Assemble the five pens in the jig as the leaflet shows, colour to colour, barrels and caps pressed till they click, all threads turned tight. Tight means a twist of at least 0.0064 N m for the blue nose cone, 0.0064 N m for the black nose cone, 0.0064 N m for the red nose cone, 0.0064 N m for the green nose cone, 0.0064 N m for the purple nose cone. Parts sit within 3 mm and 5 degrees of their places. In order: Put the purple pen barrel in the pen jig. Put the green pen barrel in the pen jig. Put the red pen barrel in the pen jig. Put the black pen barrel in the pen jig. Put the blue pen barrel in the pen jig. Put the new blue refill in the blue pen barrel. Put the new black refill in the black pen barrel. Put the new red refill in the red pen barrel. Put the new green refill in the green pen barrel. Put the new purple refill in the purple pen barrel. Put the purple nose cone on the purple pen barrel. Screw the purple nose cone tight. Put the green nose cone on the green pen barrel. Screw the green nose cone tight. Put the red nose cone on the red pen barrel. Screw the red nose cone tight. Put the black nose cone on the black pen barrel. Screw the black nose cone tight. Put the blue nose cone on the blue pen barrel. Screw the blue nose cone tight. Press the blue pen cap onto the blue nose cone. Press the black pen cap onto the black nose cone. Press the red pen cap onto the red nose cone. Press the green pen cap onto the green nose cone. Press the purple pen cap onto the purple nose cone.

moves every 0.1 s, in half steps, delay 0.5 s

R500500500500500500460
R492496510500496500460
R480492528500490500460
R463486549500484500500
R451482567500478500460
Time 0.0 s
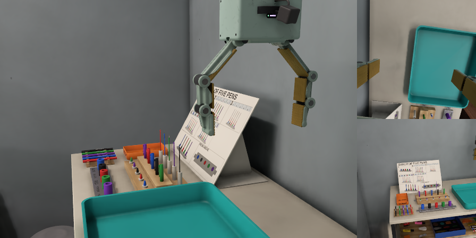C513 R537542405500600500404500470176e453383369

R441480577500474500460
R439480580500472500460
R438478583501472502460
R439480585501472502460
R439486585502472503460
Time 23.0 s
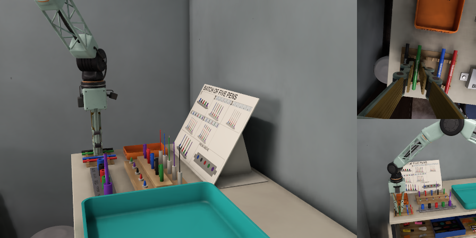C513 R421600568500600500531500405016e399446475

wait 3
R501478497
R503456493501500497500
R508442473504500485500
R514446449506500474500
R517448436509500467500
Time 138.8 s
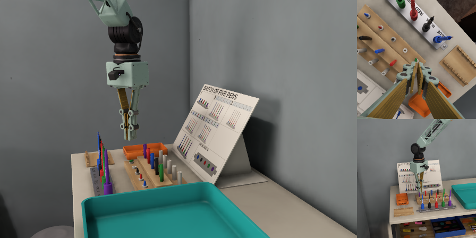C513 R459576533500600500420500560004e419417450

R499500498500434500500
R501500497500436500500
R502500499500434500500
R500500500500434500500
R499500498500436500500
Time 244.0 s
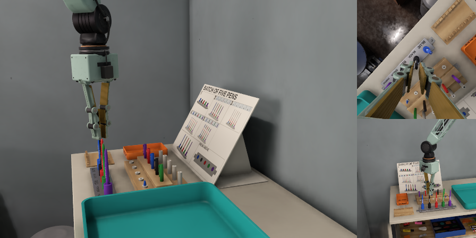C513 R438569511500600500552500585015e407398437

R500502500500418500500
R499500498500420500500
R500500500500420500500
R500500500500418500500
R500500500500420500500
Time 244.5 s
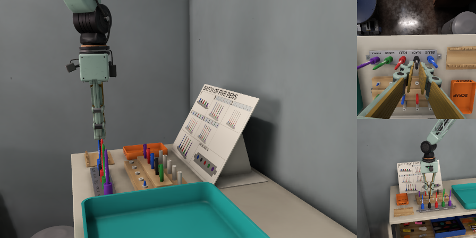C513 R438569512500600500477500597015e407398437

R500500500500422500500
R500500500500422500500
R500500500500422500500
R500500500500422500500
R500500500500422500500
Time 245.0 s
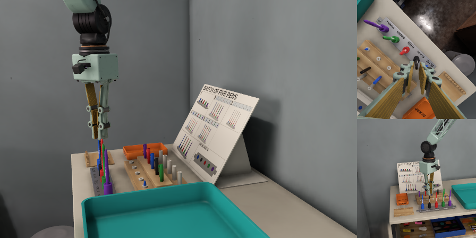C513 R438569511500600500415500552015e407398437

R500500500500422500500
R500500500500422500500
R500500500500422500500
R500500500500422500500
R500500500500422500500
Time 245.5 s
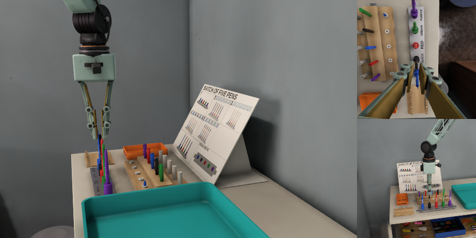C513 R438569511500600500402500480015e407398437

R500500500500424500500
R500500500500424500500
R500500500500422500500
R500500500500422500500
R500500500500430500500
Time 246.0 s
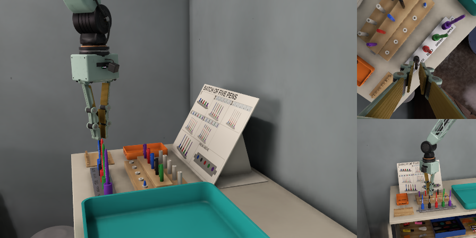C513 R438569511500600500443500418015e407398437

R500500500500448500500
R500500500500468500500
R500500500500484500500
R500500500500494500500
R500500500500498500500
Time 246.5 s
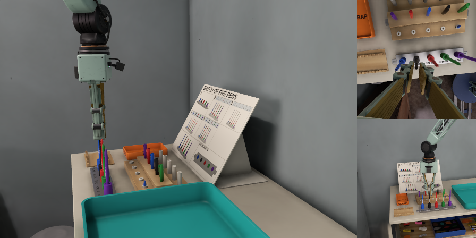C513 R438569511500600500506500400015e407398437

hold
hold
R500500500500500500493
hold
hold
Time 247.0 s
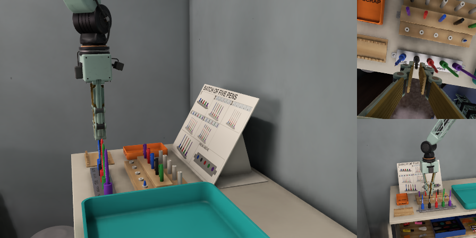C513 R438569511500600500535500406015e407398437

hold
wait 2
R500500500500536500500
R500500500500570500500
R500500500500580500500
R500500500500580500500
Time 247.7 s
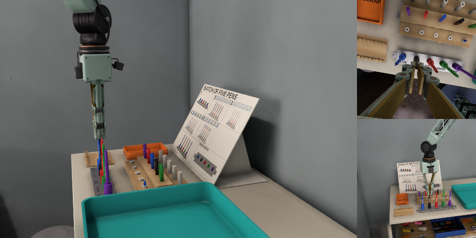C513 R438569511500600500535500406007e407398437

R500500500500580500500
R500500500500580500500
R500500500500580500500
R500500500500580500500
R500500500500580500500
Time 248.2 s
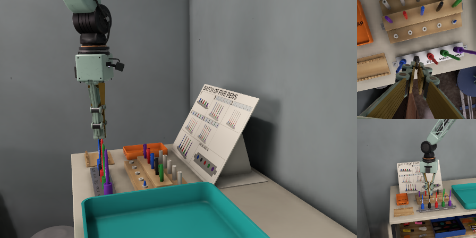C513 R438569511500600500487500401007e407398437

R500500500500580500500
R500500500500580500500
R500500500500580500500
R500500500500580500500
R500500500500580500500
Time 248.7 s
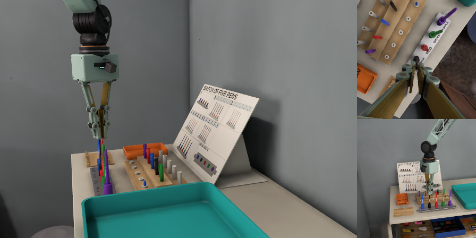C513 R438569511500600500421500439007e407398437

R500500500500580500500
R500500500500580500500
R500500500500580500500
R498500501500582500500
R498500501500582500500
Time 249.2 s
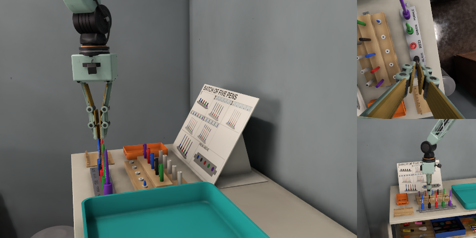C513 R438569511500600500401500512007e407398437

R500500500500580500500
R500498500500580500500
R500498500500580500500
R500500500500580500500
R500500500500580500500
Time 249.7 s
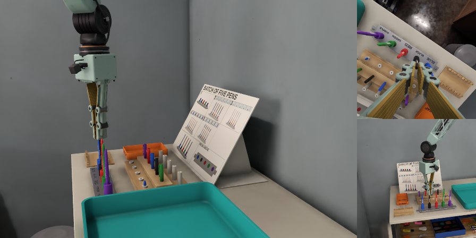C513 R438569512500600500438500578007e407398437

R500500500500580500500
R500500500500580500500
R500500500500580500500
R500500500502568499500
R500500500502548499500
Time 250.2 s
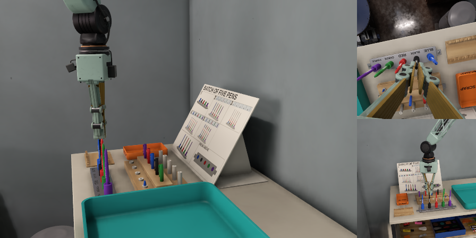C513 R438569512500600500503500600007e407398437

R499500498500528500500
R500500500500514500500
R500500500500506500500
hold
hold
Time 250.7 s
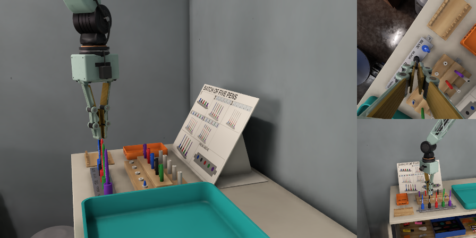C513 R438569512500600500569500572007e407398437

R500500500500532500500
R500500500500566500500
R500500500500576500500
R500500500500574500500
R500500500500558500500
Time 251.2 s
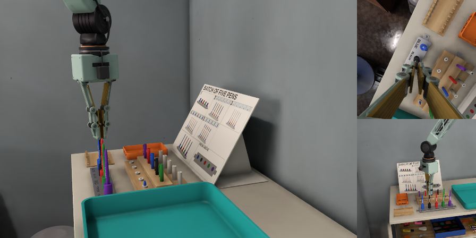C513 R438569511500600500579500561007e407398437

R500500500500538500500
R500500500500520500500
R500500500500510500500
hold
hold
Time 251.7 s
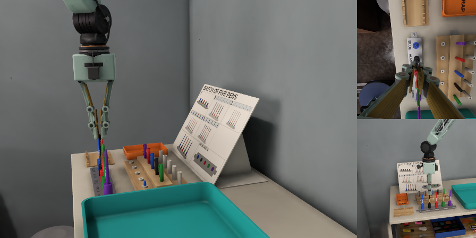C513 R438569511500600500600500507008e407398437

R500500500500500500507
hold
hold
hold
hold
hold
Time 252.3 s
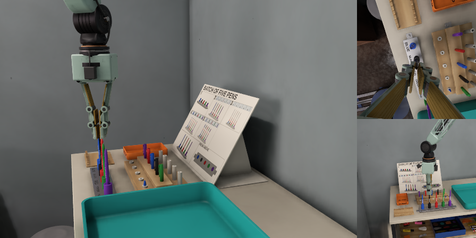C513 R438569511500600500600500492008e407398437

R500482500
R503464501500496500500
R510454500500482500500
R521460498500466500500
R537474480500452500500
R552492460500440500500
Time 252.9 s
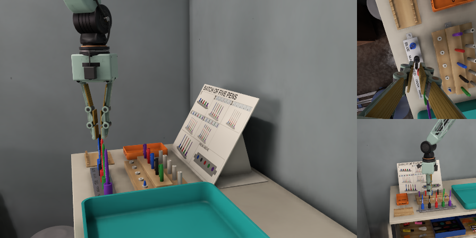C513 R438569511500600500600500492015e407398437

R562506446500436500500
R563508443500436500500
R561508444500434500500
R559512445497434499500
R557518449499436498500
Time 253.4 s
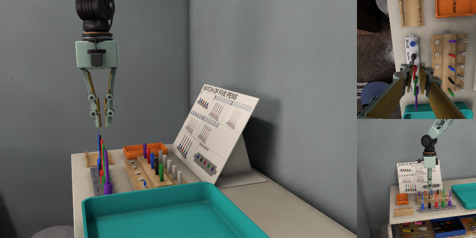C513 R442559510500600500599500516015e408393431

R551526454499436498500
R542538459499434498500
R539548469498434497500
R532560473498434497500
R526568478499436498500
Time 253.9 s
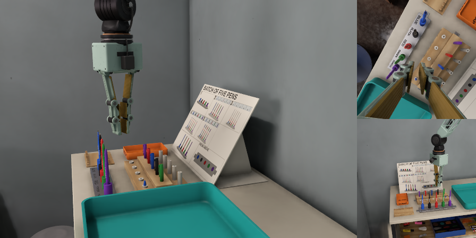C513 R459561495499600501570500571015e418392424

R521566481499440498500
R518560483501446497500
R514546488501460497500
R510530493499474498500
R503514498499486498500
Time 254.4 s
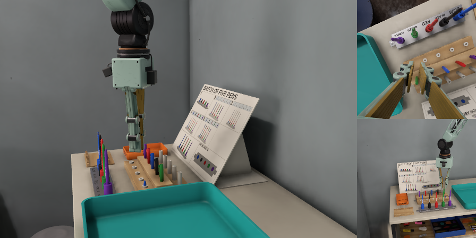C513 R471573484499600500515500599015e429397423

hold
hold
hold
R500520500
R500536500
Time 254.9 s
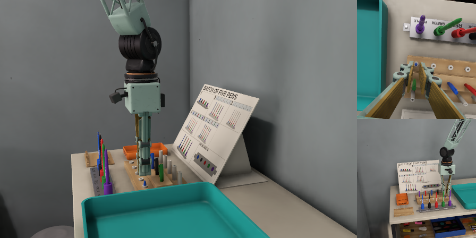C513 R475587480499600500471500596015e436405428

R501538502
R500524500
R500512500
hold
hold
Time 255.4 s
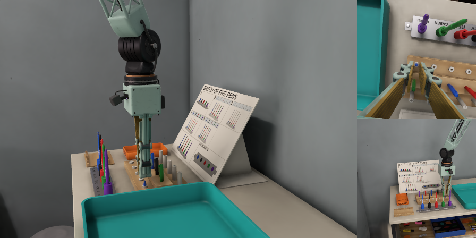C513 R475588480500600500469500595015e437406429

R500500500502500499492
hold
hold
hold
hold
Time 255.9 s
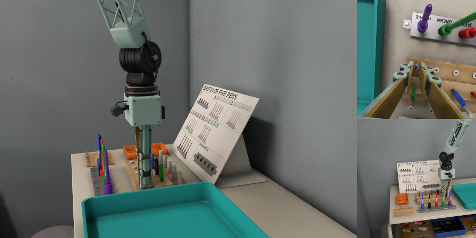C513 R475595480500600499469501595015e439410432

hold
R500478500
R500458500500496500500
R499450498500480500500
R500456500498460501500
R500456500498444501500
